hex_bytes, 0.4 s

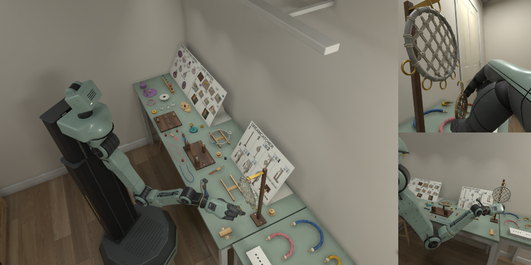R 104 1314 776, 82 56 8, 42 -50 -76, 32, tips 19 20 148, 20 91 150, 8 53 83, -14 50 73. Base. Camera 1519, -5 70 71, 100 7 0

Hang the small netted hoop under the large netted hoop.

8F87DD9477FC82F825D90800800800800800800800800800800800800800800800
